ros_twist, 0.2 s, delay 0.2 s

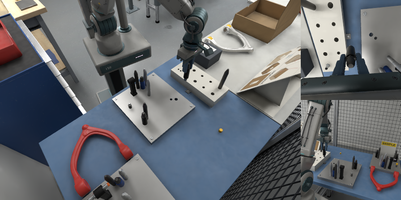R 504 230 162, 0 0 -100, 21 -98 -1, 24. Camera 934 -162 711, -53 24 -81, 47 88 -4

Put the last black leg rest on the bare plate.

twist: {linear: {x: 0.071, y: -0.130, z: -0.093}, angular: {x: 0.00, y: 0.00, z: 0.00}}
gripper: {position: 0.000}
